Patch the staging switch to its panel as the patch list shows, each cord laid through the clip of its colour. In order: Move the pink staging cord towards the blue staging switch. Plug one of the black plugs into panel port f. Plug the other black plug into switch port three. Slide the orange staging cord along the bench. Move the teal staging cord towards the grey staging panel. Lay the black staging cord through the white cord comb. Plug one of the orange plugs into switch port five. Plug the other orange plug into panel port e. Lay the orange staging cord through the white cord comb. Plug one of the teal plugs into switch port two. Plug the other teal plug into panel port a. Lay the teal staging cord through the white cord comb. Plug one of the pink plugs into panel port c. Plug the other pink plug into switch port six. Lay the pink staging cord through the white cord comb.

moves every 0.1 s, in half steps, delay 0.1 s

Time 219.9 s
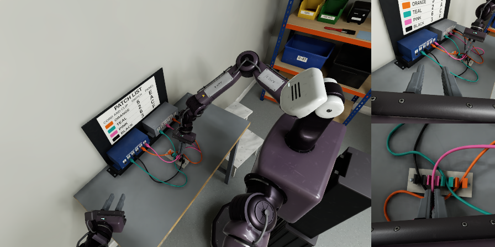C549 R478731401479589459411500546005e558629447 L426681327504538592600500496031e499652235

R502520502500484500500e487530496
R504512499498500500500
R506502499498518502500
R508500499498528502500
R510500498496532503500
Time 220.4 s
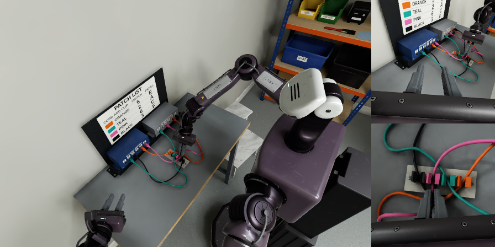C549 R478734401477588459412500548005e558633448 L426681327504538592600500496031e498653235

R510500498496534503500
R508500499496534503500
R508498497496530503500
R508498499498526502500
hold
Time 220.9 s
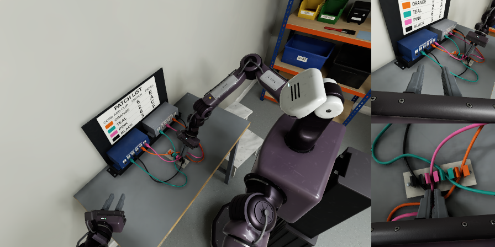C549 R480734401463586465430500572005e565637453 L426681327504538592600500496031e498653235

R504500499500504500500
hold
hold
R506498501500510500500
R510498500500520500500
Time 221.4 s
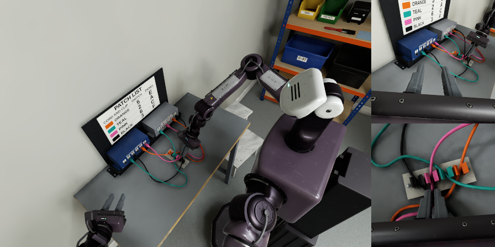C549 R480734400462586467434500575005e566637454 L426681327504538592600500496031e498653235

R514500497500524500500
R516500497500526500500
R514498499500526500500
R510498500500522500500
R506498499500514500500
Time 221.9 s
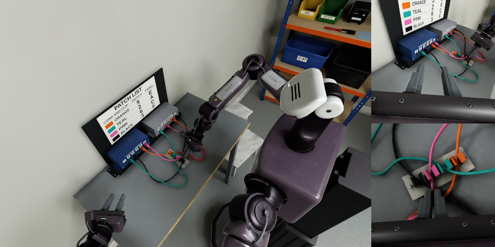C549 R483734400455586477454500589005e568638455 L426681327504538592600500496031e498653235

hold
R504500499
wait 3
R504498501500500500524
R507498503
hold
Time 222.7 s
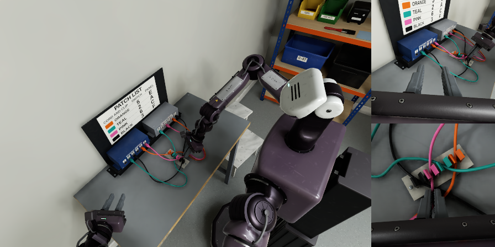C549 R483734400454586479457500590005e569639455 L426681327504538592600500496031e498653235

hold
hold
R502496502
R505480503502504498500
R509462504501510496500e499472496
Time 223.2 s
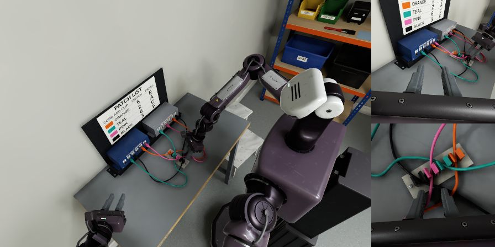C549 R484734400454586479458500591029e569639456 L426681327504538592600500496031e498653235

R511448506503512495500
R513444506503512493500
R513448506503512493500
R511456506501512496500
R507476503
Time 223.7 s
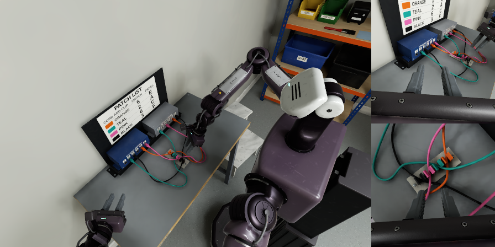C549 R487719402457589486469500595029e571629455 L426681327504538592600500496031e498652235

R502492502
hold
hold
R513482502499504504512
R523462506498510511500
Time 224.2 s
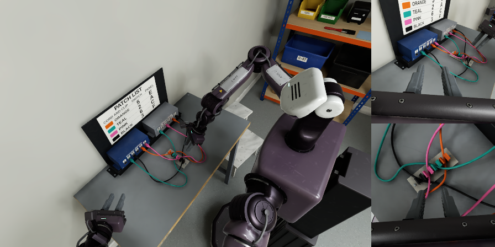C549 R487718402457589487470500595029e571628455 L426681327504538592600500496031e498652235

R534444510497516517500
R541430511495518519500e569482520
R541426513496520521500e575480519
R539430513496520521500e570486514
R533442512497516519500e561488509
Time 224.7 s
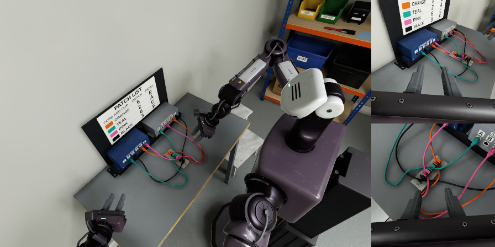C549 R496701405440580492486499599041e588624460 L426681327504538592600500496031e498653235

R526458509498512513500e542494505
R515476503499506506500
hold
hold
hold
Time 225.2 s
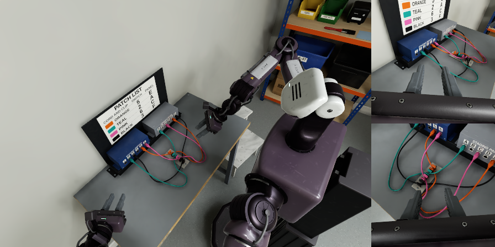C549 R500693406433575496494500600041e598623461 L426681327504538592600500496031e498652235

R504500501
hold
hold
hold
hold
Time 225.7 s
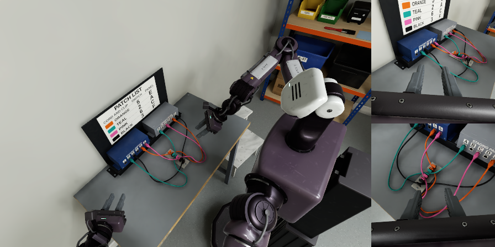C549 R500693406434575496493500600041e598623461 L426681327504538592600500496031e498652235

hold
hold
hold
hold
hold
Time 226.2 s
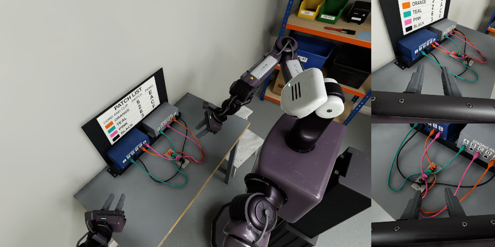C549 R500693406434575496493500600041e598623461 L426681327504538592600500496031e498652235

done
